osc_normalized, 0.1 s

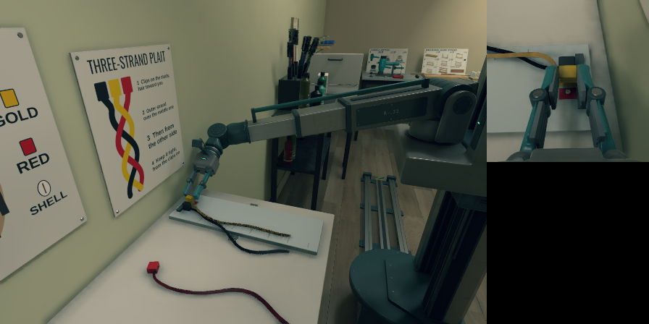R 729 458 829, 0 88 -48, 100 0 0, 21. Base. Camera 314 1060 1271, 34 -83 -43, -93 -37 -2

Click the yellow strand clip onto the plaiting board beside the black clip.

[-0.002, 0.002, 0.022, 0.000, 0.000, 0.000, 0.99, 0.000, 0.000, 0.000]
